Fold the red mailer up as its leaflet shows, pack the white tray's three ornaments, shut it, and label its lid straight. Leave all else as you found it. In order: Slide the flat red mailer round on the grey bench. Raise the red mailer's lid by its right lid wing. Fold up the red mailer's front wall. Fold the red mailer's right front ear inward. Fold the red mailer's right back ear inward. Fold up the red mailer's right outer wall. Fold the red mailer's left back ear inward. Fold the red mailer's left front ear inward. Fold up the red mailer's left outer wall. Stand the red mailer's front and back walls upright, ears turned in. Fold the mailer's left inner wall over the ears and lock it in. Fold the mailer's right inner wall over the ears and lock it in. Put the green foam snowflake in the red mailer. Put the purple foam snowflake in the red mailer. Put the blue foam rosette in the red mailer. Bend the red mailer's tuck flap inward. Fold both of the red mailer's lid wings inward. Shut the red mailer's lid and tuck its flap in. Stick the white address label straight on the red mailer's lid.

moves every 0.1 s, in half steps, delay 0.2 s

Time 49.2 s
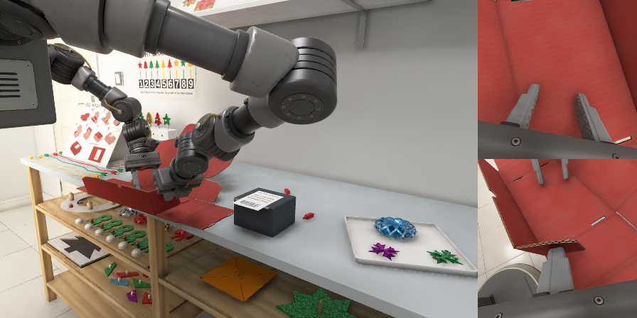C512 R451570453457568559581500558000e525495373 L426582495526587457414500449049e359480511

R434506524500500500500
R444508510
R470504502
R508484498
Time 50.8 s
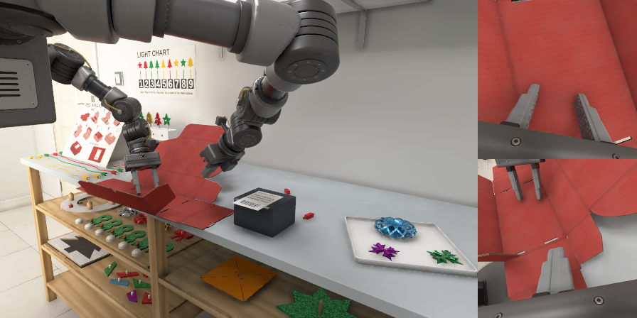C512 R478559470447568550569500573000e526480380 L426582495526587457414500449049e359480511

R549562554499492498500
R517574556499496498500
R487572551
R464554531
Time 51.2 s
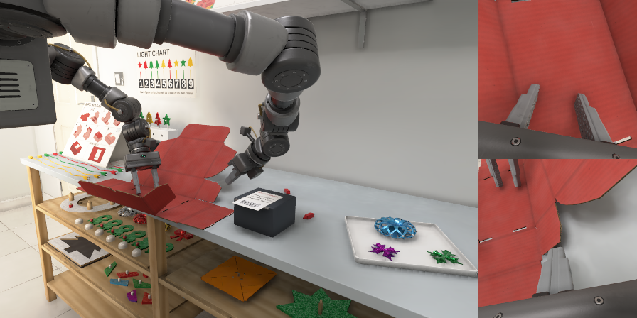C512 R492569480442568545562501578000e522484392 L426582495526587457414500449049e359480511

R448532503500504500500
R448504481502510499500
R453480468502516499500
R454462469500520500500
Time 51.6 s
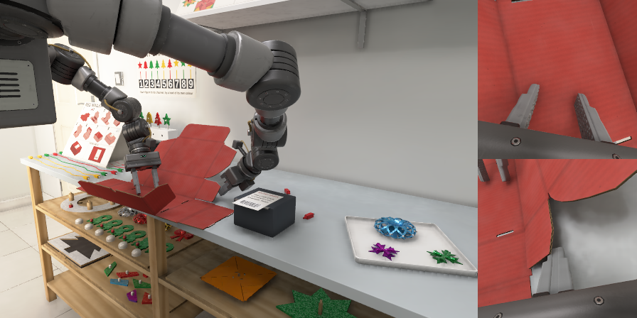C512 R485578484443568546563501578000e516492401 L426582495526587457414500449049e359480511

R451454477498522501500
R445456493500522500500
R439464508500522500500
R435478523500522500500
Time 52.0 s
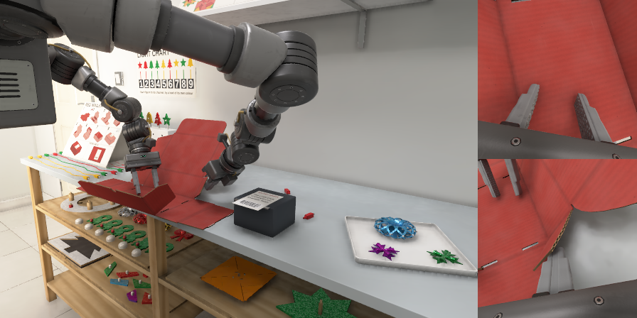C512 R476572479449568553572500569000e521490390 L426582495525587457414500449049e359480511

R437492535500522500500
R444510545500520500500
R455524553500518500500
R470526544501514502500
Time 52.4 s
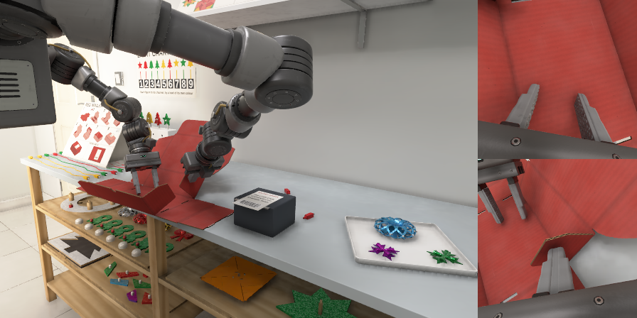C512 R462567484460568561584500555000e520491392 L426582495526587457414500449049e359480511

R487516524501508502500
R506486495500498500500e507484496
R523452469500490500500e530452474
R528424457500486500500e540438458
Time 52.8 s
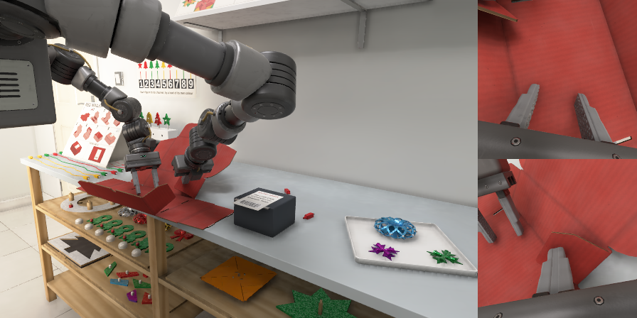C512 R457571491465568564588500548000e514497400 L426582495526587457414500449049e359480511

R524410463500488500500e537434457
R513426458504496503500
R498466436509508509500
R486502413513516513500
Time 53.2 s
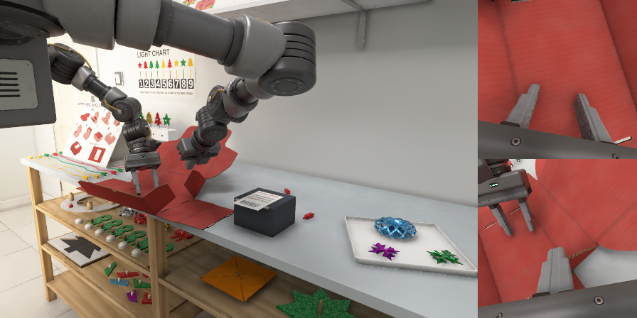C512 R462555483460568562584499555000e521486393 L426582495525587457414500449049e359480511

R483518406514520515500
R481524407516520514500
R477526409516520514500
R477526409516520514500e486562400
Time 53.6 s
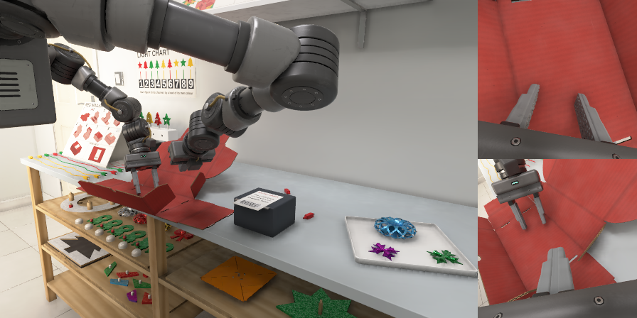C512 R459555466462558572589503545000e526490375 L426582495525587457414500449049e359480511

R479526408516522514500e479560403
R481526407516522514500
R481526407516522514500
R486520427514518511500
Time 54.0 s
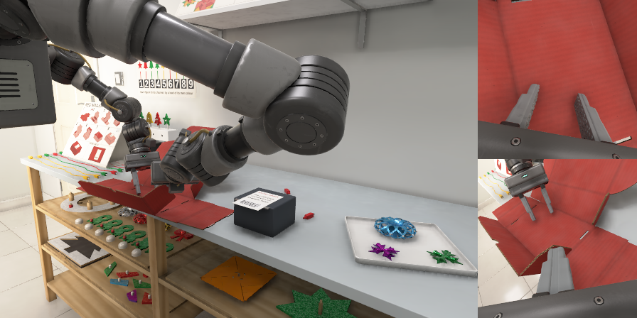C512 R454560447469546583595508531000e523503354 L426582495526587457414500449049e359480511

R495512462
hold
hold
hold
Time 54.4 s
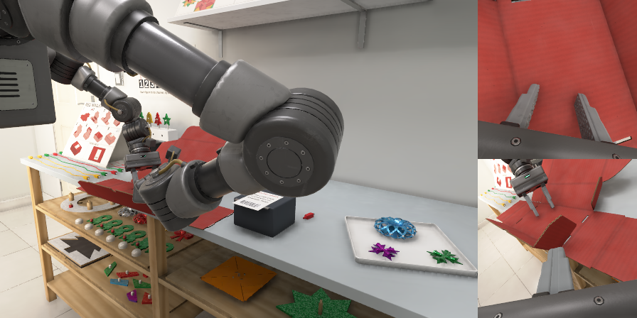C512 R452563435474538589597512523000e517512340 L426582495526587457414500449049e360480511

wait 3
R500502500
hold
R500500500
hold
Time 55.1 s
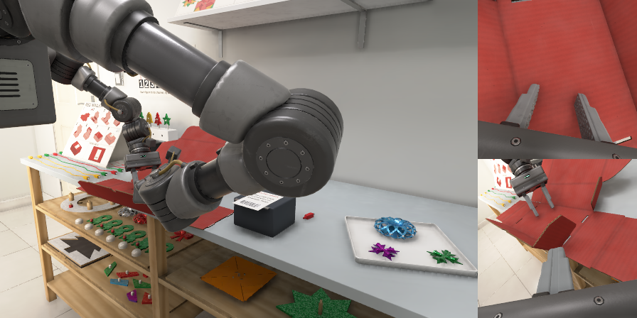C512 R452563435474538589597512523000e517512340 L426582495526587457414500449049e359480511

R504500504497502499500
R522500522487510500500
R540502540476520501500
R550502551471524501500
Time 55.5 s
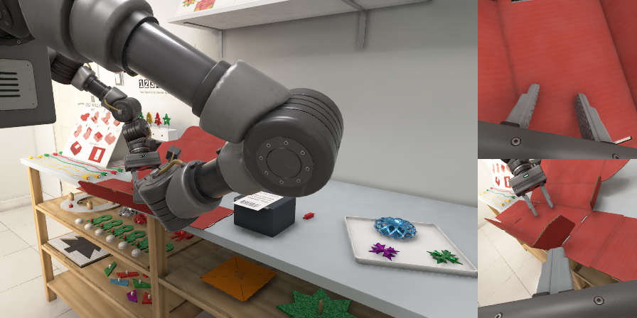C512 R453563435475540588597512522000e517512340 L426582495526587457414500449049e359480511

R550502551470524502500e524466562
R551500549470524502500e527452574
R551502549470526502500
R550502547470526502500
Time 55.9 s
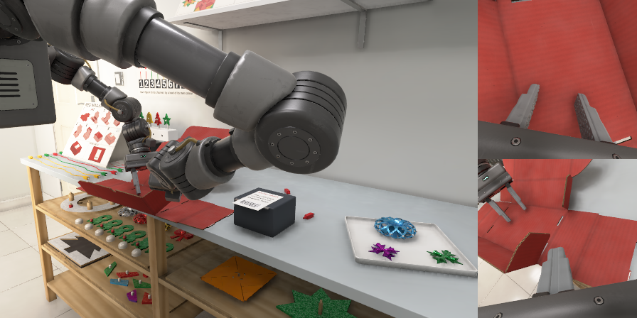C512 R463564445489557582599516502000e521508349 L426582495526587457414500449049e359480511

R551500549469526500500
R552500548467524501500
R554502547467526501500
R555502544467526501500e480422622
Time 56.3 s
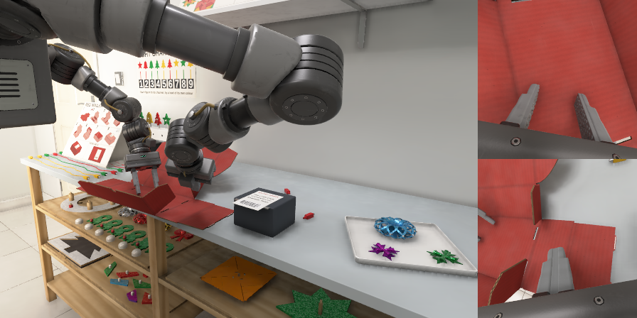C512 R473564455502572569597515482000e525495368 L426582495525587457414500449049e359480511

R553502543467526501500e472434610
R551500544467526501500e468442598
R547506541467526501500e463460587
R544524539467524501500
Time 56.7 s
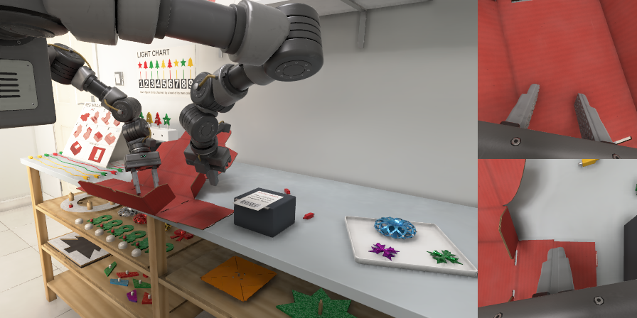C512 R483563463512584553593510464000e523479392 L426582495526587457414500449049e359480511

R536550533471522501500
R520580519483514502500
R506598504
R500576496 L498506496
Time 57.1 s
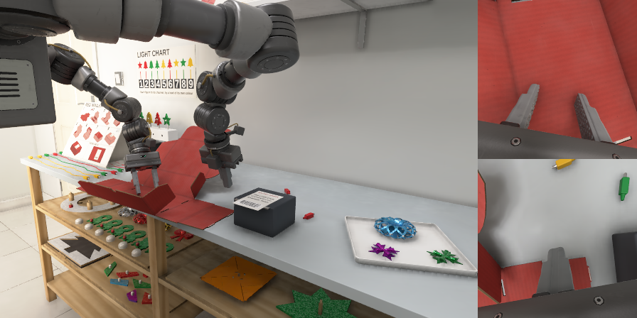C512 R493570472519594530584500446000e515475407 L426582495526587457414500449049e359480511

R497542495 L498500496
R490516489
R486506480 L496500497
R483504475
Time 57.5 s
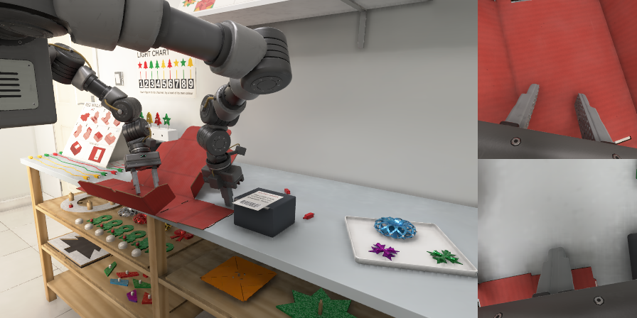C512 R493583472519594529584500445000e512485409 L426582495525587457414500449050e359480511

R482504473
R482504473
R483498475
R483472479504498500500 L500502500
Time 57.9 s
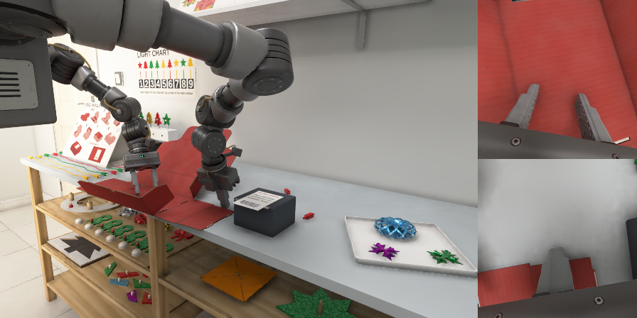C512 R490583468519594529584500445000e513486408 L425582495525587457414500449050e359480511

R481444485511496499500e520468481 L500506500
R467446474520490499500e526474467 L500508500
R452468457529488499500 L500510500
R441484444533488499500 L500512500
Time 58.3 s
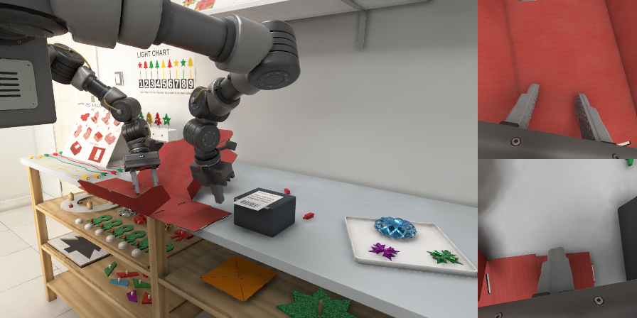C512 R486575463519592535585503447000e515483405 L425582495525587457414500449050e359480511

R440484445531488500500
R449486456527488500500
R462488468521490501500
R464492473518492500500
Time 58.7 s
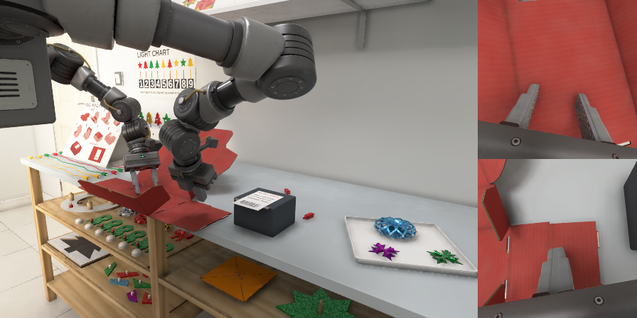C512 R474571452515582555589513457000e521487393 L425582495525587457414500449050e359480511

R463490476518494500500
R469490477516494501500
R479488479515494499500
R484488481514494497500
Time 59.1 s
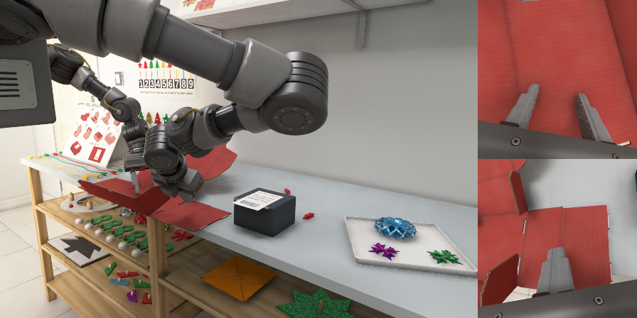C512 R466569446512575565591518463000e522500375 L425582495525586457414500449050e359480511

R486490480514496497500e444596409
R483492479517496498500e438588424
R468488467523492497500e424590417
R458484456528492497500e418578402
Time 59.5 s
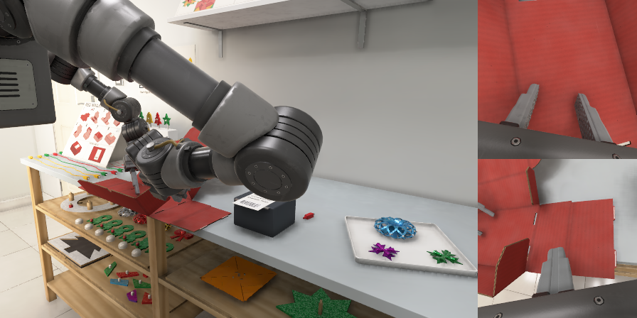C512 R461567441509569572593520469000e515519354 L425582495525586457414500449050e359480511

R474490466521496497500e441548426
hold
R501502502
hold
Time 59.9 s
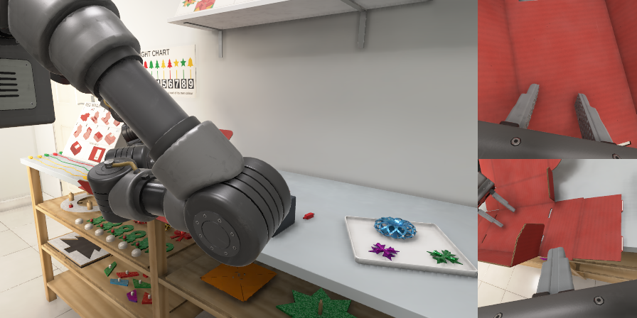C512 R455564433506558582594523477000e501532338 L425582495526587457414500449050e359480511

hold
R493522504517496498500
R487544504532492498500
R482556500537490498500
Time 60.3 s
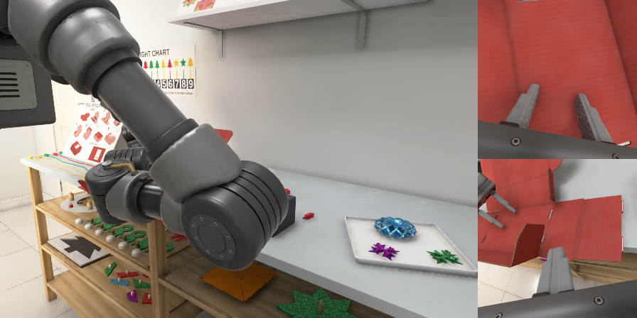C512 R455564434506556583595523477000e500533338 L425582495526586457414500449050e359480511

R480556501537490498500
R479560503537490498500
R480568510537490498500
R488576526526494498500
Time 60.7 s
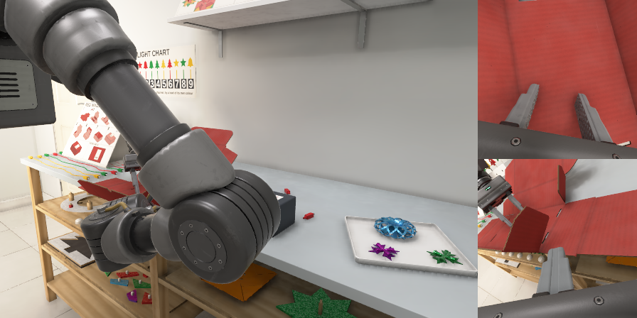C512 R451576434501533595596525490000e498534333 L425582495525586457414500449050e359480511

R499574543513496500500
R518540549e492516542
R533496540e520490528
R531460518496500500500e538472506
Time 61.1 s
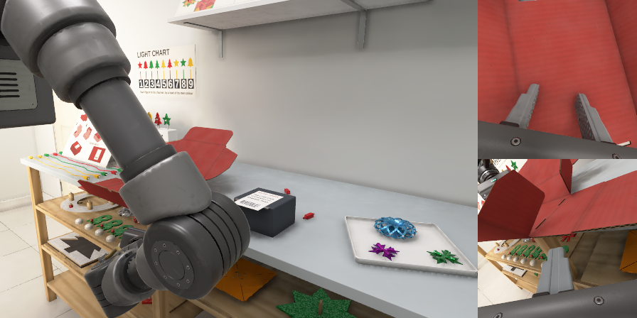C512 R449590440497516599597526498000e489543338 L425582495525586457414500449050e359480511

R521440501493500499500e544464490
R507434501488492495500e553454494
R495436509482484491500
R485442519482476486500
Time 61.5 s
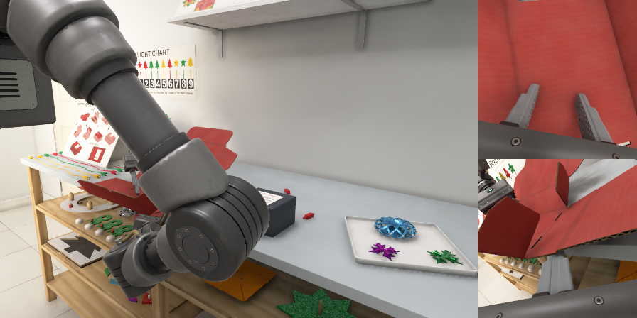C512 R454582443497520598597525498000e495539340 L425582495526586457414500449050e359480511

R477452525484470486500
R472464534484466486500
R470472544484466486500
R468482549486466485500
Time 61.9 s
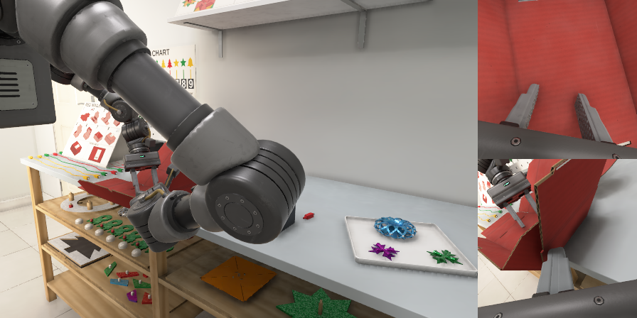C512 R451572446485532594598517510000e507528343 L425582495526586457414500449050e359480511

R465492551486468485500
R459506549487474487500
R455516544488480490500
R468514529
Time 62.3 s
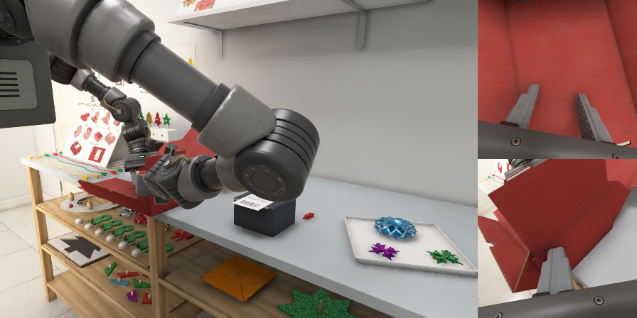C512 R444567456467545583594508534000e514520357 L425582495526587457414500449050e359480511

R488506512
R520496486506512508500e498506465
R543492461514526515500e495514422
R551500446516532519500
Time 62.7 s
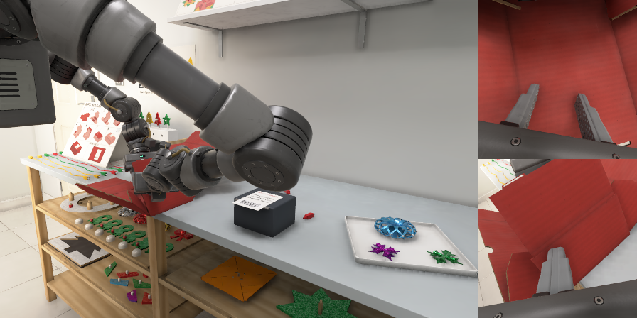C512 R440569460463549579592506539000e514519366 L425582495526587457414500449050e359480511

R542508441515532517500
R513504431513528513500
R483498421511522508500
R468484435499504498500 L501512497
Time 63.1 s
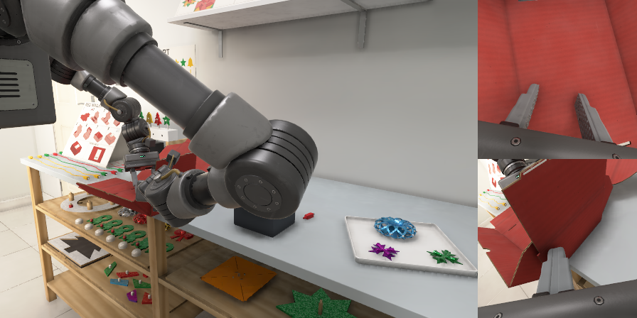C512 R448568449476537590597514520000e512523350 L425582495526587457414500449050e359480511

R466474463488486490500
R472470494484476486500
R478474511480470483500
R485474519480468483500
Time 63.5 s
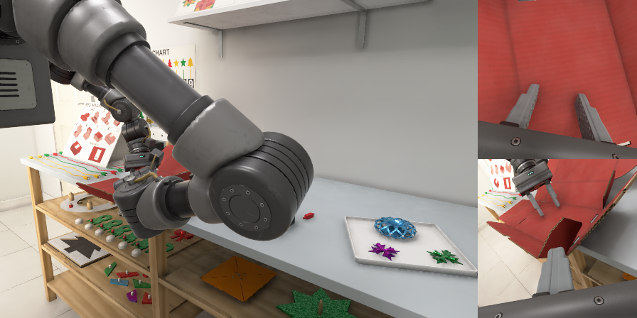C512 R442564437476540589597512521000e508525339 L425582495526587457414500449050e359480511

R489474519480470481500
R489474519478470482500e549418600
R487476520478468482500e543408619
R490478525478468482500e531400632
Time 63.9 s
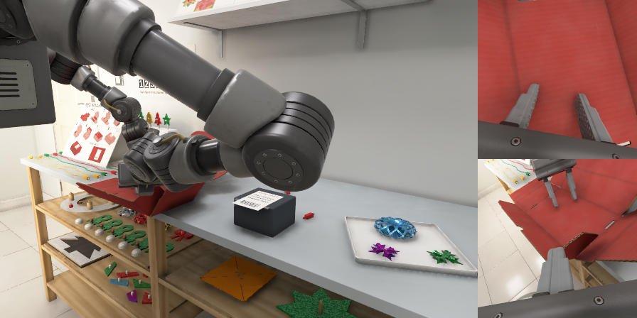C512 R439558441465555576592504540000e517514351 L425582495525587457414500449050e359480511

R491480531478468482540 L499512498
R494486543477470480540
R496490555477470480540
R499500579480470481540
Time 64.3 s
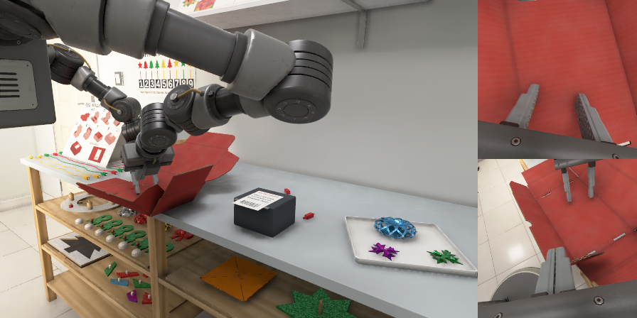C512 R436553446458569559581500559008e524496376 L425582495526587457414500449050e359480511

R501510598480472481540
R501522606482474482526e441454616
R500536600486478485500
R502568572491486491500
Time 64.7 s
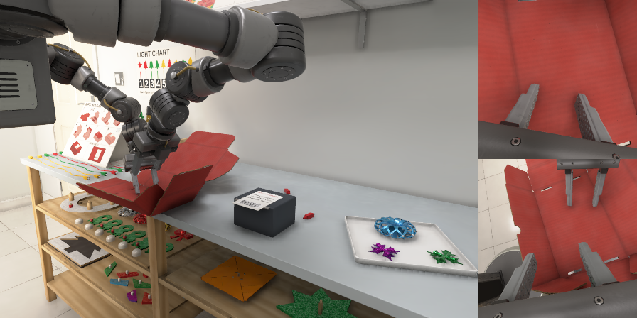C512 R436554463458582539567499574065e518480402 L425582495526587457414500449050e359480511

R503596543496494496500
R505614520499498498500
R505610511
R503576505
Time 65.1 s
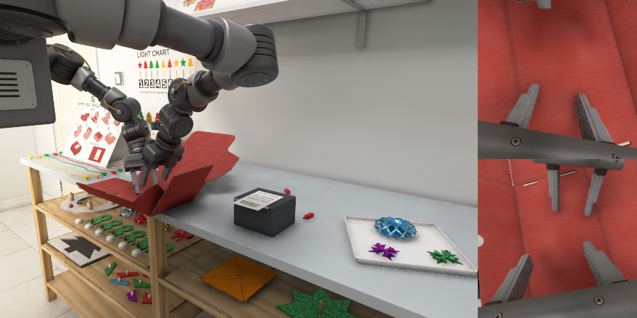C512 R436566476460586530560500580070e507482417 L425582495526586457414500449050e359480511

R499538503
R500518500
R502516499
hold
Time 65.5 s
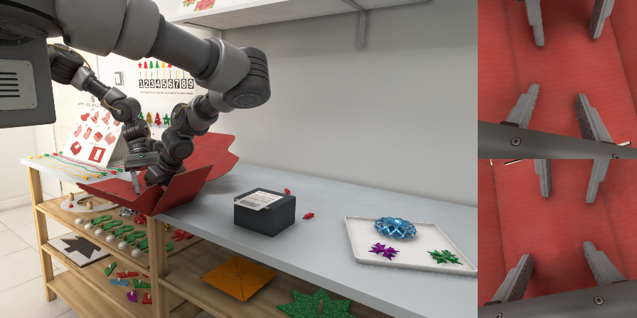C512 R436582477460586530559500580070e503493417 L425582495526587457414500449050e359480511

hold
L495466503500500500460
L486426512497500499460
L475416544496492496460
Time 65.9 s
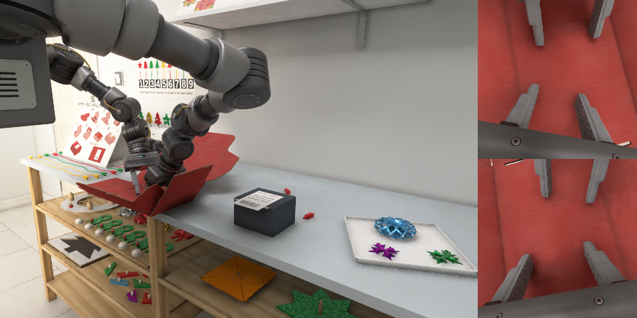C512 R436582477459586530559500580070e504493417 L425582495525587457414500449050e359480511

L460444569491482491464
L453468590488474488500
L448482599485472487500
L449488601485472487500
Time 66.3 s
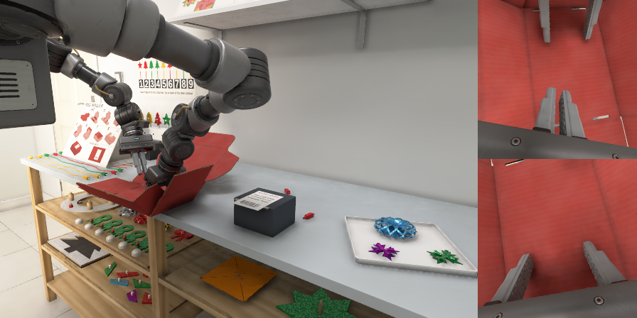C512 R436582477459586530559500580070e504493417 L419567504533584456419502442000e348471515

L451490600487470487500
L451490600488470488500
L454494601488472488500
L471514595488476488500
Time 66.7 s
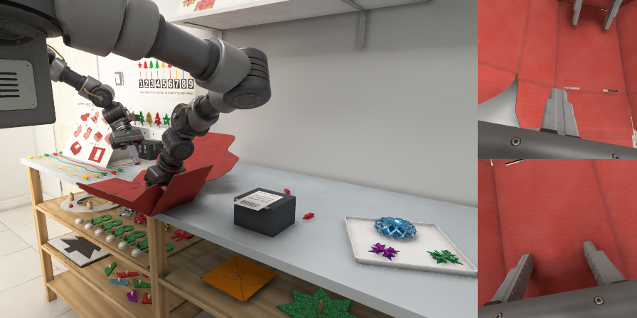C512 R436582477459586530559500580070e504493417 L408565525549576457433502426000e332475518

L495540580491480491500
L527564549496488496500
L549574518499494498500
L548560479
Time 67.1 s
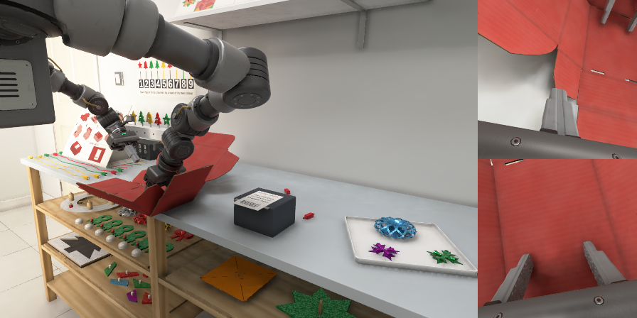C512 R436582477459586530559500580070e504493417 L403568543561568460446500416000e330484517

L531534454500496500500
L504502445500490500500
L486482440500486500500
L489460445500480500500
